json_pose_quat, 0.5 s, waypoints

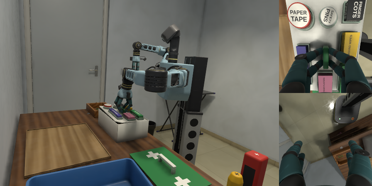R 263 -395 328, 0 0 -100, 0 100 0, 112, tips 19 -66 131, 19 66 131, -19 66 131, -19 -66 131. L 367 135 133, 11 -12 -99, -90 -42 -5, 7, tips 19 13 130, 19 -11 131, -19 -11 131, -19 13 131. Base. Camera 392 1158 439, -12 -97 -19, -99 10 8
{"right": {"position": [0.263, -0.395, 0.328], "rotation": [0.001, 0.000, -1.000, -0.001], "gripper": 0.112, "thumb": [0.019, -0.066, 0.131], "index": [0.019, 0.066, 0.131], "middle": [-0.019, 0.066, 0.131], "ring": [-0.019, -0.066, 0.131]}, "left": {"position": [0.367, 0.135, 0.133], "rotation": [0.019, 0.840, -0.536, 0.080], "gripper": 0.007, "thumb": [0.019, 0.013, 0.130], "index": [0.019, -0.011, 0.131], "middle": [-0.019, -0.011, 0.131], "ring": [-0.019, 0.013, 0.131]}, "base": [0.000, 0.000, 0.000]}

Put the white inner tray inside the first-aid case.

{"left": {"position": [0.364, 0.136, 0.126], "rotation": [0.025, 0.841, -0.536, 0.067], "gripper": 0.000, "thumb": [0.019, -0.006, 0.120], "index": [0.019, 0.019, 0.111], "middle": [-0.019, 0.020, 0.111], "ring": [-0.019, -0.019, 0.112]}}
